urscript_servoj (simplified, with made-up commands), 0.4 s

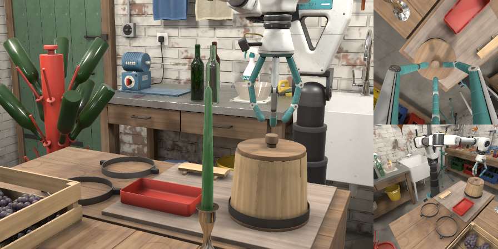R joints 101 10 -102 76 102 -82 -131, 649 36 1047, 0 0 -100, -96 -26 0, 45, tips 0 -29 199, 25 14 199, -25 14 199. Torso joints 430. Base. Camera 1633 306 1270, -87 -44 -23, -45 89 0
servoj([1.7572, 0.1736, -1.7871, 1.3278, 1.7827, -1.4353, -2.2886])
rq_move(189)
set_thumb([0.000, -0.029, 0.199])
set_index([0.025, 0.014, 0.199])
set_middle([-0.025, 0.014, 0.199])
set_torso([0.430])
set_base([0.000, 0.000, 0.0000])

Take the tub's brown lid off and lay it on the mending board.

servoj([1.6889, 0.1680, -1.8084, 1.3168, 1.7278, -1.3867, -2.2877])
rq_move(188)
set_middle([-0.026, 0.015, 0.199])
set_base([0.000, 0.000, -0.0001])
